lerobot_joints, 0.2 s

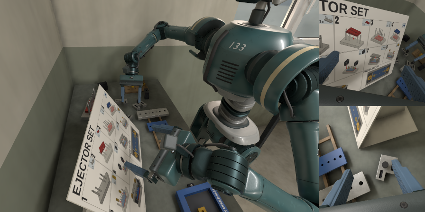R joints 77 72 -98 116 -78 44 -44, 402 -204 973, 14 57 -81, 97 -23 0, 68. L joints 1 42 6 128 -97 63 -12, 429 189 1093, 52 -75 -40, -71 -64 28, 110. Torso joints 482. Base. Camera 498 461 1424, -28 -76 -58, -95 30 7
{"right_j1.pos": 77.3, "right_j2.pos": 71.9, "right_j3.pos": -98.2, "right_j4.pos": 116.2, "right_j5.pos": -77.8, "right_j6.pos": 44.3, "right_j7.pos": -44.1, "right_grip.pos": 62, "left_j1.pos": 1.3, "left_j2.pos": 42.0, "left_j3.pos": 6.2, "left_j4.pos": 127.7, "left_j5.pos": -96.6, "left_j6.pos": 63.1, "left_j7.pos": -11.8, "left_grip.pos": 100, "t1.pos": 482.2, "forward.pos": 0.0, "left.pos": 0.0, "turn_left.pos": 0.0}

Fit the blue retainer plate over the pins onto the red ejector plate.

{"right_j1.pos": 77.7, "right_j2.pos": 71.5, "right_j3.pos": -102.7, "right_j4.pos": 123.8, "right_j5.pos": -84.6, "right_j6.pos": 41.1, "right_j7.pos": -38.0, "right_grip.pos": 99, "left_j1.pos": 1.4, "left_j2.pos": 42.0, "left_j3.pos": 6.2, "left_j4.pos": 127.7, "left_j5.pos": -96.6, "left_j6.pos": 63.1, "left_j7.pos": -11.7, "left_grip.pos": 100, "t1.pos": 481.5, "forward.pos": -0.1, "left.pos": 0.1, "turn_left.pos": 0.0}
